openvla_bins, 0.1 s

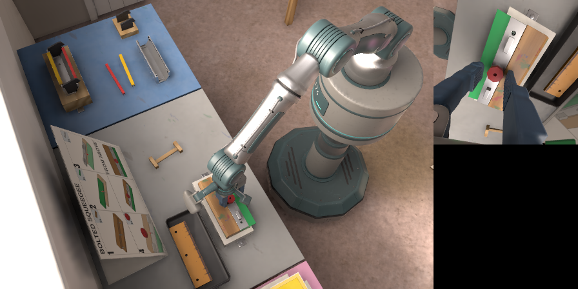R 24 175 1257, -1 47 88, -82 51 -27, 42. Base. Camera 2111, 1 -47 -88

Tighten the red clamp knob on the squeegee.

132 130 127 130 107 90 120 128 128 128
